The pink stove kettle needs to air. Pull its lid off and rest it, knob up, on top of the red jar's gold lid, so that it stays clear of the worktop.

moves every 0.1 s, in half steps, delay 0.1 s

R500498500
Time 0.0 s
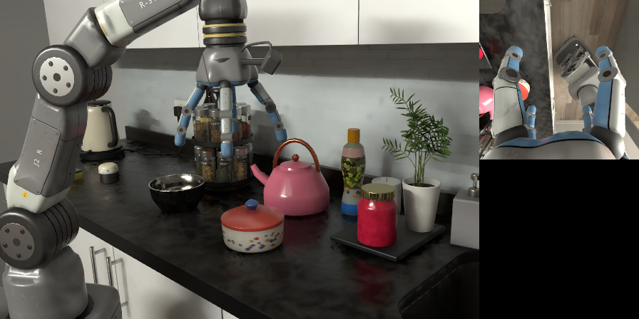C515 R495535424500600501400500504126t500427623i572500623m500572623r428500623e437511437

Ri502500499r498500499
Ri509500496r491500496
Ri512500494r488500494
Ri519500488r481500488
Ri515500490r485500490
Ri511500492r489500492
Ri506500495r494500495
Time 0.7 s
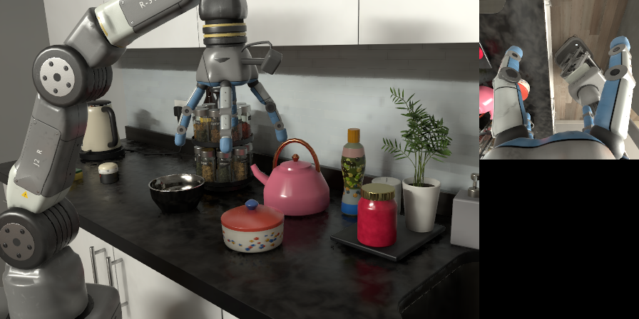C515 R495535424500600501400500504126t500427623i590500613m500572623r410500613e437511437

hold
hold
R500500500
Re494492501
Re489482502
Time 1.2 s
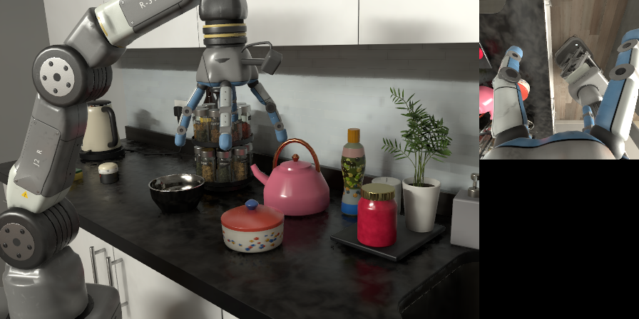C515 R495535424500600501400500504126t500427623i596500609m500572623r404500609e437511437

Re488474503
Re486470504
R498500501e483466503
Re482462504
R500500500e483458503
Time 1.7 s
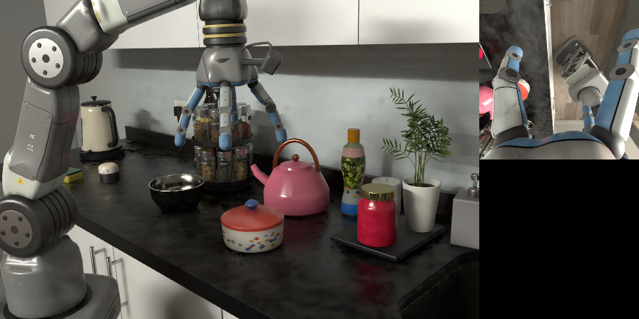C515 R495535424500600501400500504126t500427623i596500608m500572623r404500608e434505438

Re486454504
Re486452504
Re488452503
Re489454502
Re492456503
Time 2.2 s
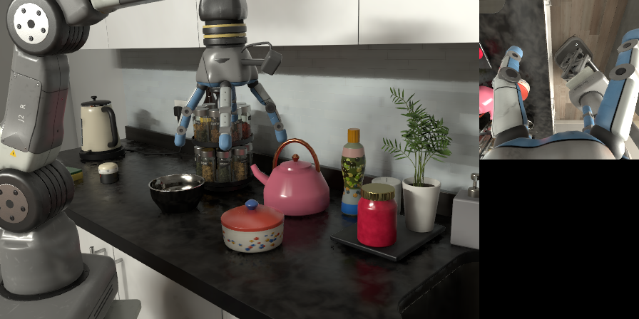C515 R495535424500600501400500504126t500427623i596500608m500572623r404500608e430493439

Re492456503
Re494458501
Re496462500
Re498466501
R500498500e498472501
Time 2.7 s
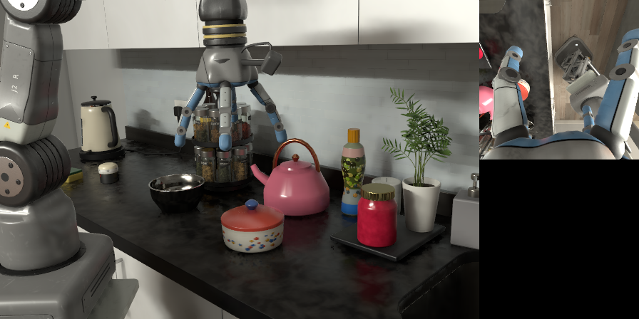C515 R495535424500600501400500504126t500427623i596500608m500572623r404500608e428480439

Re500478500
R500498500
Re500490500
hold
hold
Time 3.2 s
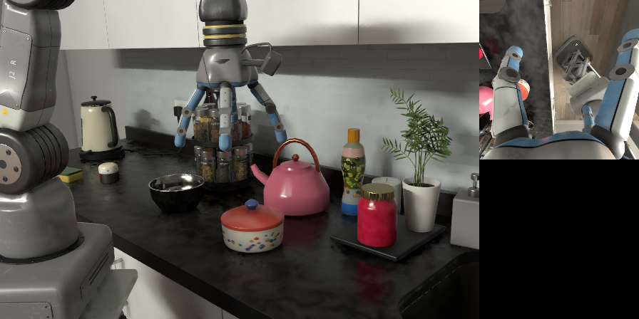C515 R495535424500600501400500504126t500427623i596500608m500572623r404500608e429476439

hold
hold
hold
R500496500500468500500t500505500m500494500
R500496500500436500500t500512500m500488500
R500498500500416500500t500512500m500489500
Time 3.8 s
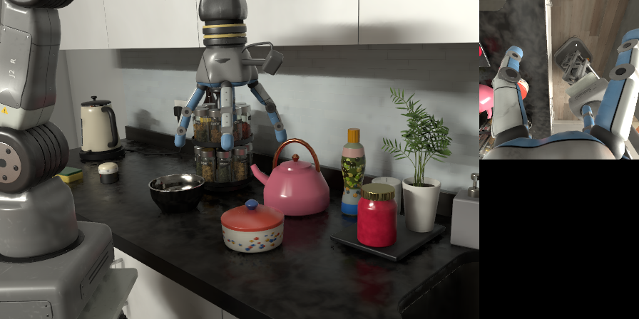C515 R495535424500600501400500495126t500429623i596500608m500571624r404500608e428476439

R498498501500408500500t500510499m500490499
R498498501500408500500t500507500m500490500
R501498502500418500500t500505500m500489500
R502500511500438493500t500505500m500488500
R504504526502456487500t500506500m500489500
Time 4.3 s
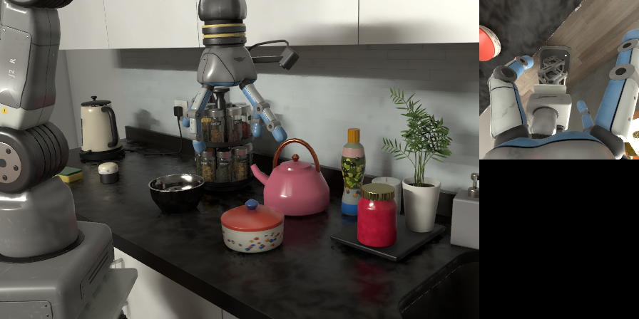C515 R495535424500600501433501425096t500444623i596500608m500553623r404500608e428476439

R509508549502464485500t500507500m500489500
R514512569502466485500t500508500m500488500
R517514584502466485500t500508500m500488500
R520518593502466485500t500508500m500488500
R519518596502466485500t500511500m500487500
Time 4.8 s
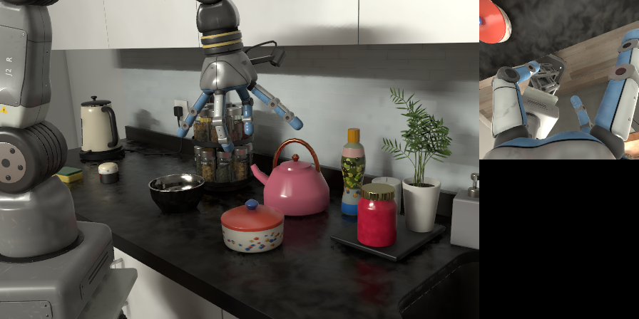C515 R498538439513599504465508407068t500455623i596500608m500536624r404500608e423474442

R519518596504468483500t500512500m500494500
R521518595505466485500t500512500m500494500
R521518595505466485500t500513500m500496500
R522518597504466483500t500505498i499500501m500489496r501500501
R520518598504466483500t500504500i501500500m500498500r499500500
